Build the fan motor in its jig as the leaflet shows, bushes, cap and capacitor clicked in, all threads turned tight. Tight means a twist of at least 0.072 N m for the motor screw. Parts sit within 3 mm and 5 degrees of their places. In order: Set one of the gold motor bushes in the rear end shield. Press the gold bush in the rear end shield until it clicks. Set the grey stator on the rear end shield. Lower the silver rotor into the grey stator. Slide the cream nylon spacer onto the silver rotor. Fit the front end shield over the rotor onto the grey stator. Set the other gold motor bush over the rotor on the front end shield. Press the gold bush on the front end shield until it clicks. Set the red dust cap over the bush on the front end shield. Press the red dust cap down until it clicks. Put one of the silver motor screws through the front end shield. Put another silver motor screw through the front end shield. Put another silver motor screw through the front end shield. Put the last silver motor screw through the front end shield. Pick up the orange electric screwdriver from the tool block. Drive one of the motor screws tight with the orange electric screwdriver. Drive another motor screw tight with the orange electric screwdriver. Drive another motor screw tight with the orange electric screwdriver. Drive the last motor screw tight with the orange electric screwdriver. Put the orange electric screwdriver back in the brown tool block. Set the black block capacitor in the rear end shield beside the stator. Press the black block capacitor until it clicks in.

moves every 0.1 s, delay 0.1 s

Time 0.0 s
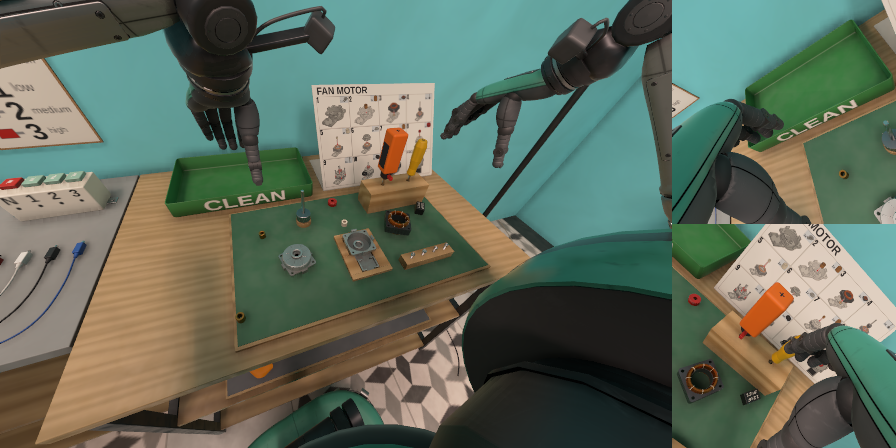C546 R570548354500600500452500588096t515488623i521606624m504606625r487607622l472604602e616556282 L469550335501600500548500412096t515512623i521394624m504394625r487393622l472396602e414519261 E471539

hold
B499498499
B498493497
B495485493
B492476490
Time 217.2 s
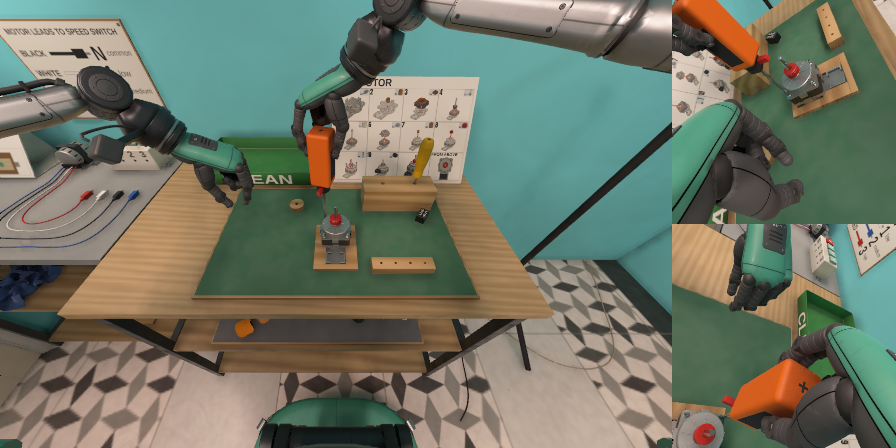C547 R495553348499600499406500535035t514521624i523570625m507571625r490543556l478542551e585512292 L452576337500600500403500475007t515469625i516438626m507456574r490460566l478461560e382525264 E500539

hold
hold
Rt512546480
Rt517546480i497480494
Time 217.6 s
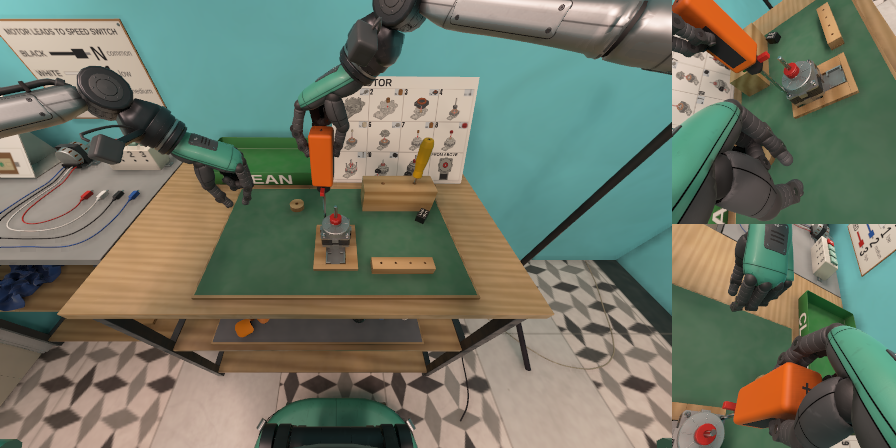C547 R495554347499600499406500534034t507522623i524569624m508573625r490543556l478542551e585512293 L452576337500600500403500475007t515469625i516438626m507456574r490460566l478461560e382525264 E500539

Rt520547480i497482494m496475490
Rt522547479
hold
Rt523548479i496482494
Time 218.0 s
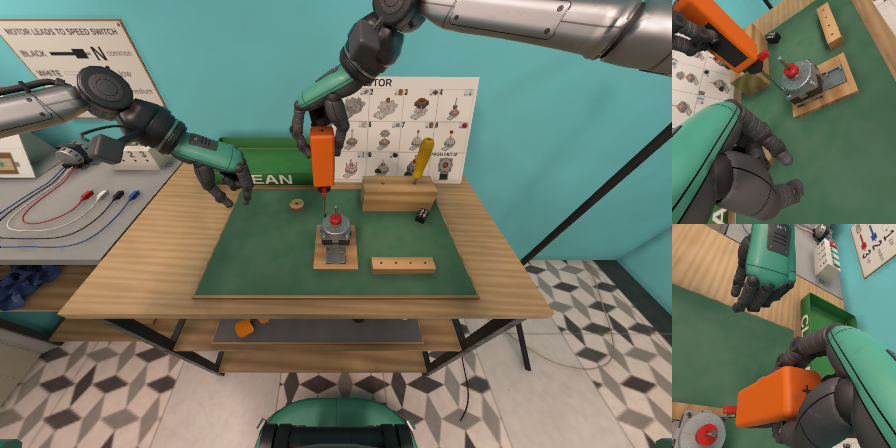C547 R495554347499600498405500533033t503521623i525566624m510572625r490544556l478542551e585513293 L452576337500600500403500475007t515469625i516438626m507456574r490460566l478461560e382525264 E500539

Rt524548478m495474489
R502506502
R502502502499501499500t525548477
R501498502500500499500
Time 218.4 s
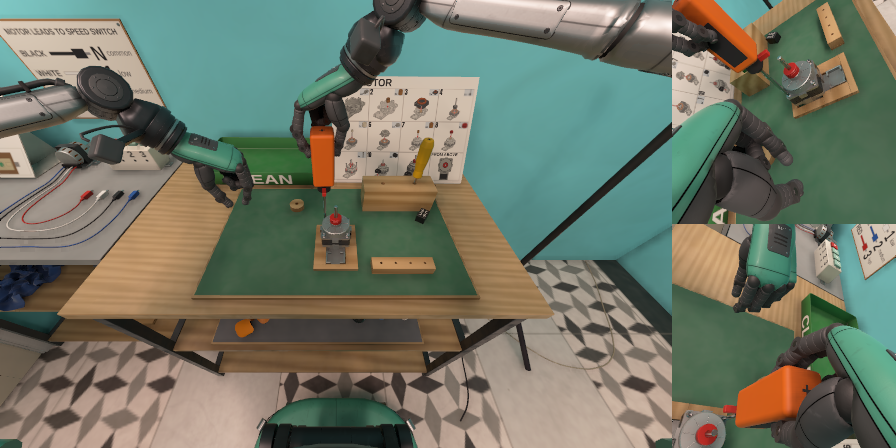C547 R495554347499600498405500532034t504521623i524567624m508573625r490544556l478542551e585513293 L452576337500600500403500475007t515469625i516438626m507456574r490460566l478461560e382525264 E500539

R501495502501499500500
R501494502501497500500
R500493502500493500500t524548477i497480493
R500493501500490500500
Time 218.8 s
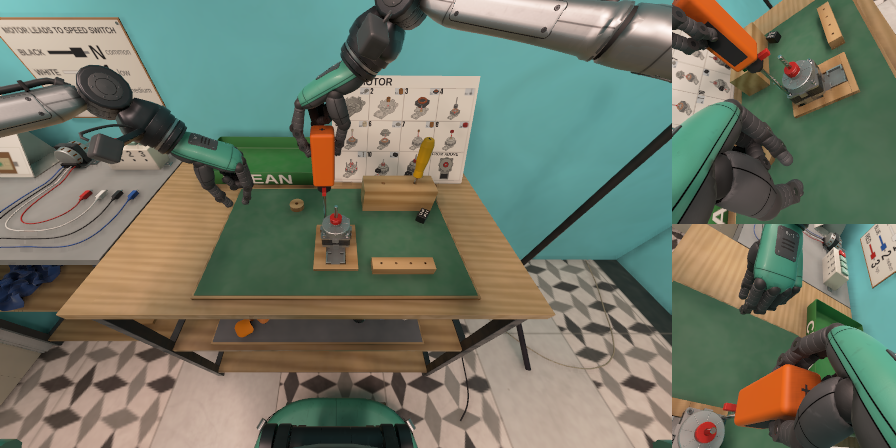C547 R495553347500600497403500524035t507520624i524568625m506573625r490543556l478542551e585514293 L452575336500600500403500475007t515469625i516438626m507456574r490460566l478461560e382525263 E500539

R499493500501489500500e492499503
R499493500501488500500
R499494500501488500500t519549477i496478492m499476490
R498494499500488500500
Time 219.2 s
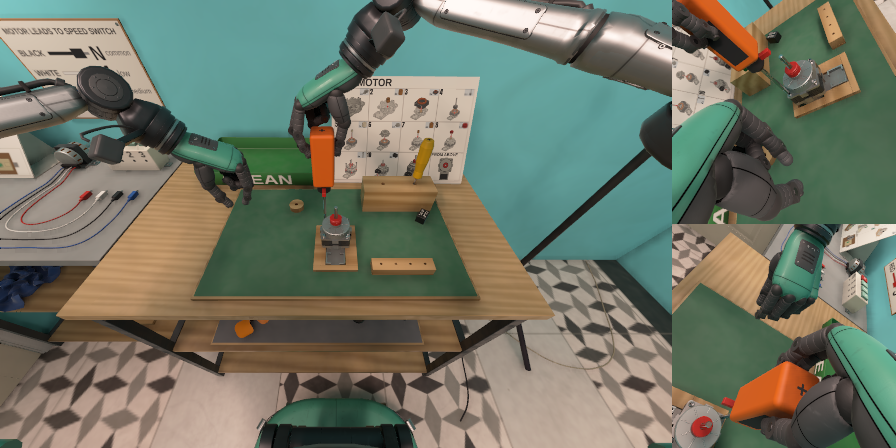C547 R495553347500600497400500505035t515519624i524569625m505571625r490543556l478542551e581516295 L452576336500600500403500475007t515469625i516438626m507456574r490460566l478461560e382525263 E500539

R498494499500488500500
R498494499500488500500t513550477m501479491
R499494499501487500500
R499493499501490500500t507549477m501481491
